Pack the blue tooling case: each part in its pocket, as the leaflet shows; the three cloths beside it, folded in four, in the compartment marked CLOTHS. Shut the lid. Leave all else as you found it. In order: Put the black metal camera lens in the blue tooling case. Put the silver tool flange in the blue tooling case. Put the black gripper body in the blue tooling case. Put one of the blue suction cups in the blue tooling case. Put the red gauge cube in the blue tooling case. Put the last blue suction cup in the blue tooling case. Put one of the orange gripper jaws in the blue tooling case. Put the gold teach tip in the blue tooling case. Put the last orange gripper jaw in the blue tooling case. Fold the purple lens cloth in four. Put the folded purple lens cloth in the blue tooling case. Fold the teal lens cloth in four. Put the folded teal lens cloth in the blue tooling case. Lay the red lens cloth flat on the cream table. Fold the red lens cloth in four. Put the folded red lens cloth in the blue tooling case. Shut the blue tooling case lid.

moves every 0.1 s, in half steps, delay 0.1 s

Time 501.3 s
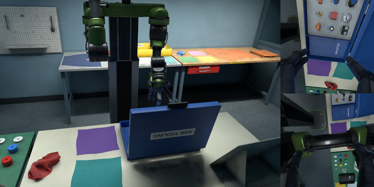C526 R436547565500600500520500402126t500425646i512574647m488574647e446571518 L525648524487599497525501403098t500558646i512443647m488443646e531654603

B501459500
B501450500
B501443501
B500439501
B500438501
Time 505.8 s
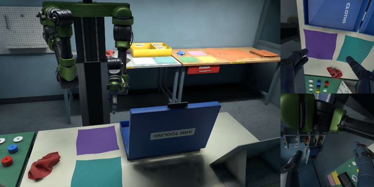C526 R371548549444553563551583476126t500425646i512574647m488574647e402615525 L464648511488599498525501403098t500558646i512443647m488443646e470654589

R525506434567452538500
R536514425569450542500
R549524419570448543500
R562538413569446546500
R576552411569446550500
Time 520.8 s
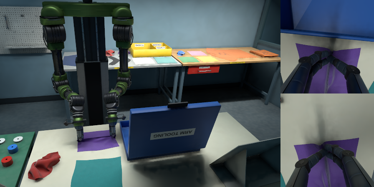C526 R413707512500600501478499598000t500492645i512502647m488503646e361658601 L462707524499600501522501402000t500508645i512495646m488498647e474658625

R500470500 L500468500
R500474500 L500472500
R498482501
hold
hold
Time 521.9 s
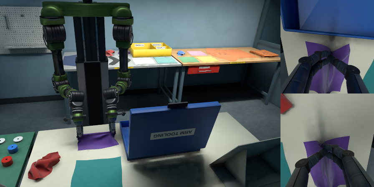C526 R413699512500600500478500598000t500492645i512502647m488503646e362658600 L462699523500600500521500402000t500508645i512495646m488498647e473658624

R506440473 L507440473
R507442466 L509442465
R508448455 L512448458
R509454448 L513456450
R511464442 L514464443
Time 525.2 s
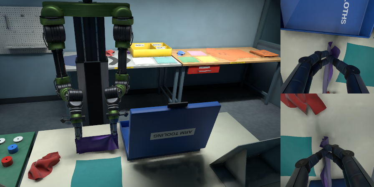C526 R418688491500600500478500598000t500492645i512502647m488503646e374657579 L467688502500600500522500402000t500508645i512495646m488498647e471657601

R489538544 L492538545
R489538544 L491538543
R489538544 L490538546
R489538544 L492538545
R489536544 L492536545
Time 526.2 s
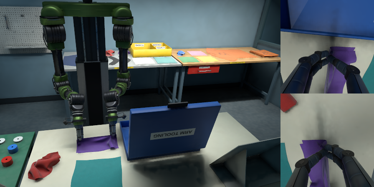C526 R414703508500600500478500598000t500492645i512502647m488503646e364659597 L463703520500600500522500402000t500508645i512495646m488498647e473659621

R489530549 L491530548
R489524544 L492524545
R490518537 L493516538
R492510526 L495510524
L498506514
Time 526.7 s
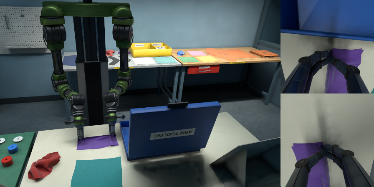C526 R412709517500600500478500598000t500492645i512502647m488503646e359658604 L461708528500600500521500402000t500508645i512495646m488498647e475658629

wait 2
R499500503
hold
Rt500527483i500479487m500480488 Lt500474484i500521488m500521487
Rt500513492i500493494m500494494 Lt500488493i500507495m500506494
Rt500495499i500510499m500510499 Lt500505499i500492499m500490499
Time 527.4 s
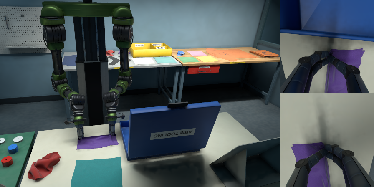C526 R412709518500600500478500598000t500492645i512502647m488503646e358658605 L461709529500600500522500402000t500508645i512495646m488498647e475658631

Rt500488501i500516501m500515501 Lt500512501i500487500m500484500
Rt500486502i500516501m500515502 Lt500514502i500485501m500484501
Rt500491501i500510501m500509501 Lt500509502i500491501m500490501
Ri500503500m500503500 Lt500503501
Lm500500501
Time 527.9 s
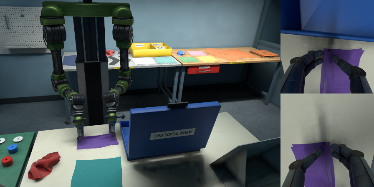C526 R411709518500600500478500598022t500480645i512519647m488519647e358658605 L461709529500600500522500402022t500520645i512481646m488481646e475658631

Rt500501500 Lt500499500m500501500
Li500501500
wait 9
L498500501
hold
hold
L499498503
hold
hold
R499494503 L499494503
R499484503e498484501 L499484503e500484500
R499466503e498466501 L499466503e500466500
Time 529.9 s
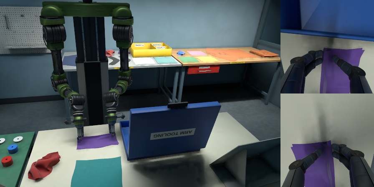C526 R411709518500600500478500598021t500481645i512519647m488519646e358658605 L460709529500600500522500402021t500520646i512482646m488482647e475658631

R501448502e500450500 L501448502e499452498
R501434502e500446500 L501434502e499446498
R501436502e500446500 L501434502e499446498
R500440500e500446500 L498440501e499446498
R498446501e500446500 L498446501e499446498
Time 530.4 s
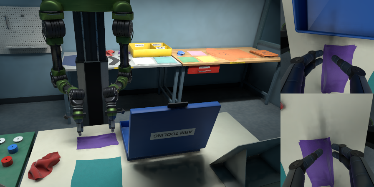C526 R412699518500600500478500598021t500481645i512519647m488519646e358649605 L460699529500600500522500402021t500520646i512482646m488482647e475649631

R498446501e500446500 L498448501e500446500
R499454503e499446503 L501454502e500446500
R499468503e499456503 L501468502e500456500
hold
hold
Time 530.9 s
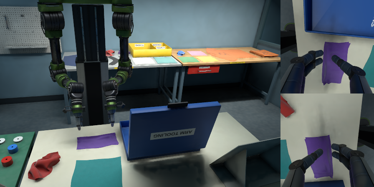C526 R411688518500600500478500598021t500481645i512519647m488519646e358638605 L460688529500600500522500402021t500520646i512482646m488482647e475638631

R501498502 L499498503
hold
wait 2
R498498501t500494500i500505500m500505500 L498500501500496500500t500505500i500495500m500495500
R495498498499502498500t500488500i500511500m500511500 L495500498500490500500t500511500i500488500m500489500
R492498497 L489502494500482500500i500489500
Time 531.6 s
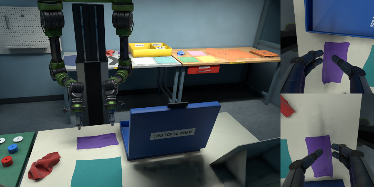C526 R411688518500600500478500598023t500480645i512520647m488520646e358637605 L460688529500600500522500402023t500521646i512481646m488481647e475636631

R491498495500504500500t500494500 L485504491500474500500m500493500
R490498493 L482508488500466500500
R487498490500504500500 L479510487500460500500
R484498488500506500500 L476510485499458498500
R483496486500506500500 L476512485499456498500
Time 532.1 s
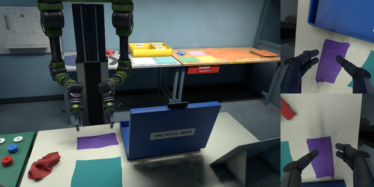C526 R410688516500600500480500598043t500470645i512529647m488530647e358637605 L457690527500600500541500409043t500531646i512470646m488471647e475637626

R480496485500508500500 L476510485500456500500
R478496481500508500500 L476512485500454500500
R475496478498510501500 L476510485500454500500
R473496475498510501500 L474512485500454500500
R469496474498510501500 L474512485500456500500
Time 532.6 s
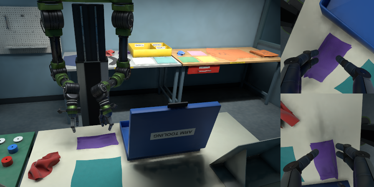C526 R405687512500600500486500599043t500470645i512530647m488530647e359637604 L452692523500600500568500427043t500531646i512470646m488471647e472637617

R468496473500510500500 L476512485500456500500
R466496473500512500500 L476510485500454500500
R467496471500512500500 L476510485500454500500
R467494471500512500500 L476510485500454500500
R467494471498512501500 L476510485500456500500
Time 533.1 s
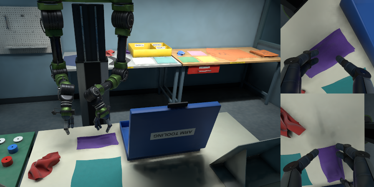C526 R399687506500600500494500600043t500470645i512530647m488530647e361637602 L447695520500600500588500453043t500531646i512470646m488471647e467636607

R468494473498512501500 L476510485500456500500
R468496473500512500500 L476512485500456500500
R468496473500510500500 L478514486500454500500
R469496474500510500500 L478516486500454500500
R472496477500510500500 L479518487501456502500
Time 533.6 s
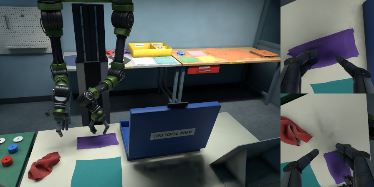C526 R392686500501600500502500600043t500470645i512530647m488530647e363637599 L442698516500600500599500485043t500531646i512470646m488471647e462634597

R475496478498510501500 L482522488501460502500
R478496481499508503500 L488528492501464502500
R481496482499508503500 L492534497501470502500
R483496486500506500500 L497536499501478502500
R484496489500506500500 L498536501501484502500
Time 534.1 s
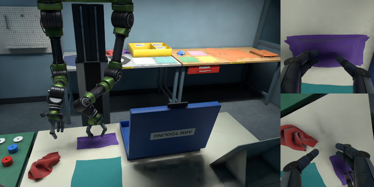C526 R386686495500600500509500600043t500470645i512530647m488530647e364637595 L438703514499600500599501514043t500531646i512470646m488471647e458631588

R488496492 L500530500498490501500
R490496493500504500500 L501522502498494501500
R493498494 L501516502
R496498495 L501512502
L501508502
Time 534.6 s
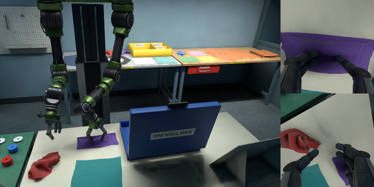C526 R383685492500600500512500599043t500470645i512530647m488530647e365637594 L438710513499600500598501522043t500531646i512470646m488471647e457630585

hold
hold
Lt500496500i500504500m500504500
Lt500495500i500505500m500505500
Lm500505500
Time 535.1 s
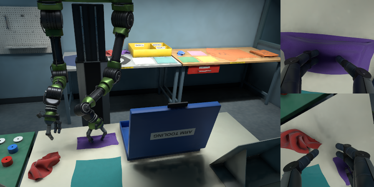C526 R383685492500600500513500599043t500470645i512530647m488530647e365637593 L438710513499600500598501522041t500530645i512472646m488472647e456629585

Lt500495500i500505500m500505500
Lt500495500i500505500m500505500
Lm500505500
Lt500495500i500505500m500505500
Li500505500m500505500
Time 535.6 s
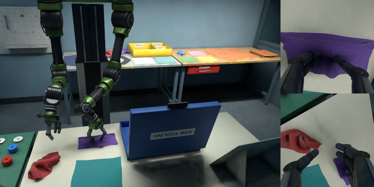C526 R383685492500600500513500599043t500470645i512530647m488530647e365637593 L438710513499600499598501522030t500525645i512478646m488479647e456630585

Lt500496500m500505500
Lt500496500i500505500m500505500
Lt500496500i500505500m500505500
Lt500496500i500505500m500505500
Lt500496500i500505500m500505500
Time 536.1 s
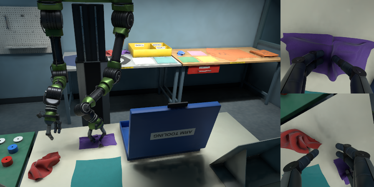C526 R383685492500600500513500599043t500470645i512530647m488530647e365637593 L438710513499600499598501522019t500520645i512484647m488485647e456630585

Lt500496500i500505500m500505500
Lt500496500i500505500m500506500
Lt500496500i500505500m500506500
Lt500495500i500505500m500506499
Lt500495500i500505500m500506499
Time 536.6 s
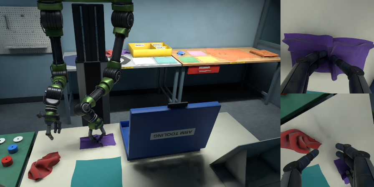C526 R383685492500600500513500599043t500470645i512530647m488530647e365637593 L438710513499600499598501522009t500517645i512491647m488491647e457630585

Lt500501500i500506500m500506500
Lt500502500i500506500m500505500
Li500506500m500505500
Lt500493498i500504498m500504498
R501498502 Lt500481492i500512493m500512493
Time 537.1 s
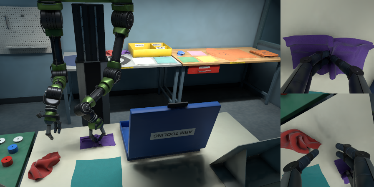C526 R383685492500600500513500599043t500470645i512530647m488530647e365637593 L437710513499600499598501522001t500516645i512498647m488498647e456630585

Lt500471485i500519488m500519488
Lt500471483i500520487m500520487
Lm500519488
Lt500473484
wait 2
L502494504500502500500
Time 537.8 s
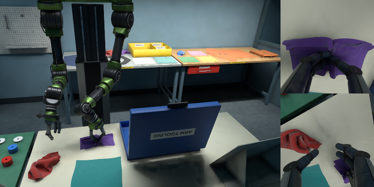C526 R383685492500600500513500599043t500470645i512530647m488530647e365637593 L438710513499600499598501522000t500511644i512499645m488500644e457630585

L502484504500504500500
L502474504500508500500
L502468504500510500500
L503466503502510499500
L503466503501508497500
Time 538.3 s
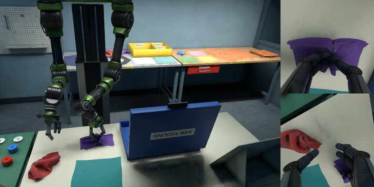C526 R383685492500600500513500599043t500470645i512530647m488530647e365637593 L438706514499600500598501517000t500511644i512499645m488501644e457630587

L503464501499508498500
L503466503499510498500
L502468504500508500500
L502472504500508500500
hold
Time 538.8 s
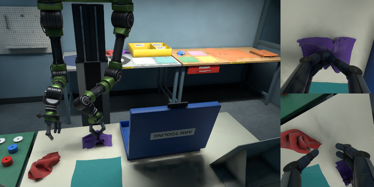C526 R383685492500600500513500599043t500470645i512530647m488530647e365637593 L439699514500600500599500511000t500511644i512499645m488501644e458631589

hold
hold
L501498502
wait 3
L503494501500504500500
L503488501500510500500
L504478500500518500500
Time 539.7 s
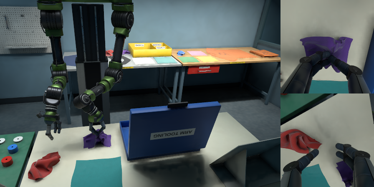C526 R383685492500600500513500599043t500470645i512530647m488530647e365637593 L439698514500600500600500509000t500511644i512499645m488501644e458632590

L504468500500524500500
L506456499500532500500
L508450499500540500500
L510444498500544500500
L514442498500544500500
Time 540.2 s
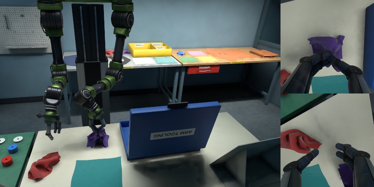C526 R383685492500600500513500599043t500470645i512530647m488530647e365637593 L440691513500600500600500490000t500511643i512499645m488501644e460633593

L518440496500544500500
L526440495499544498500
L533438492499544498500
L543436489500542500500
L552438488500540500500
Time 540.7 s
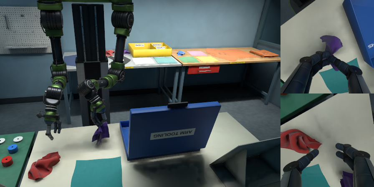C526 R383685492500600500513500599043t500470645i512530647m488530647e365637593 L444678512500600500591500459000t500511643i512499645m488501644e463634597

L557440485498538501500
L563450483498536501500
L568458481500532500500
L573470476500528500500
L575478473499524498500
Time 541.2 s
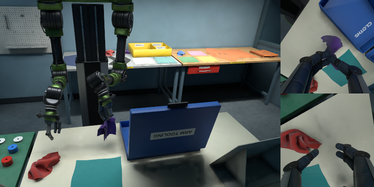C526 R383685492500600500513500599043t500470645i512530647m488530647e365637593 L456667508500600500576501435000t500511643i512499645m488501644e466635599

L577488472497522499500
L577494472497520499500
L579498471500518500500
L579498471500518500500
L579498471500516500500
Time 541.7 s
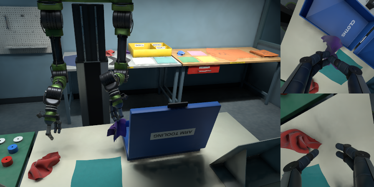C526 R383685492500600500513500599043t500470645i512530647m488530647e365637593 L472664502500600500565500424000t500511643i512499645m488501644e470635597

L577498472497516499500
L577498472497518499500
L577498472497518499500
L579498471500518500500
L579498471500516500500
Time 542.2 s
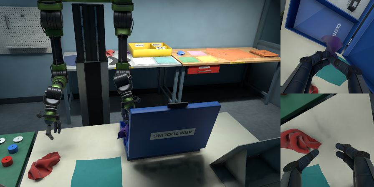C526 R383685492500600500513500599043t500470645i512530647m488530647e365637593 L489664495500600500554500416000t500511643i512499645m488501644e474634593

L577498472500516500500
L573498472499516498500
L560498478499514498500
L544498485497510499500
L525498493
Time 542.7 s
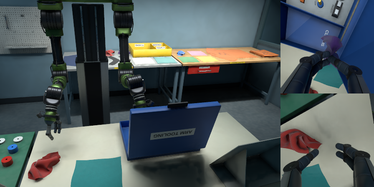C526 R383685492500600500513500599043t500470645i512530647m488530647e365637593 L505664489500600501544501410000t500511643i512499645m488501644e479631586

hold
hold
hold
hold
hold
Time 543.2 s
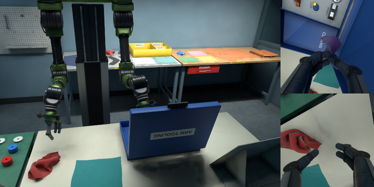C526 R383685492500600500513500599043t500470645i512530647m488530647e365637593 L508664488500600500542500409000t500511643i512499645m488501644e481631585

hold
hold
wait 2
L500510500
L501522497
L500540496t500474485
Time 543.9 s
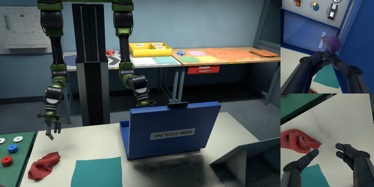C526 R383685492500600500513500599043t500470645i512530647m488530647e365637593 L508664488500600500542500409000t500511643i512499645m488501644e481631585

L501554493
L501562493500502500500
L500566496
L497560503
L495554513
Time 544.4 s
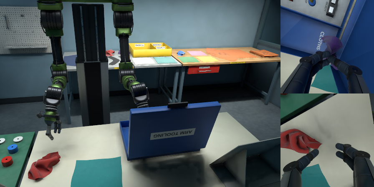C526 R383685492500600500513500599043t500470645i512530647m488530647e365637593 L508676486500600500541500409000t500511643i512499645m488501644e480631585

L494546525
L492540532
L492536536
L492534536
L492534536
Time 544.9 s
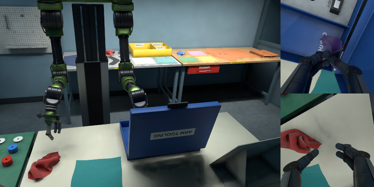C526 R383685492500600500513500599043t500470645i512530647m488530647e365637593 L507686490500600500541500409000t500511643i512499645m488501644e479633591

L492534536
L492534536
L492534536
L492534536
L492534536
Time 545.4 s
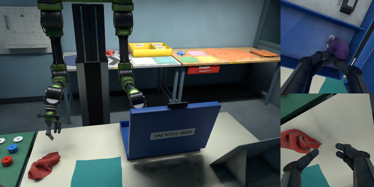C526 R383685492500600500513500599043t500470645i512530647m488530647e365637593 L505693498500600500541500409000t500511643i512499645m488501644e477635598

L492534536
L492534536
L492534536
L491532535
L493528534
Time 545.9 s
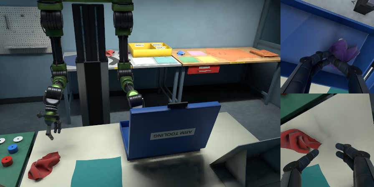C526 R383685492500600500513500599043t500470645i512530647m488530647e365637593 L504701505500600500541500409000t500511643i512499645m488501644e476636605

L494524531
L495520528
L495516522
L496510515
hold
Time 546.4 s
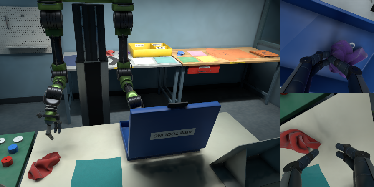C526 R383685492500600500513500599043t500470645i512530647m488530647e365637593 L503706511500600500541500409000t500511643i512499645m488501644e475637610

hold
L499498503
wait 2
R496498502500502500500 L500490496
R492498501500504500500 L503478488500498500500
R488496499 L506460473
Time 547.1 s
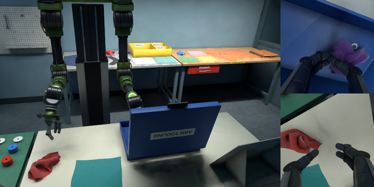C526 R383685492500600500513500599043t500470645i512530647m488530647e365637593 L502707512500600500541500409000t500511643i512499645m488501644e474637611

R486494498500506500500 L508446464500498500500
R483494497500506500500 L509436457500498500500
R479492498498510501500 L510432454
R474490496498510501500 L509430452500496500500
R470490496500512500500 L507426453500496500500
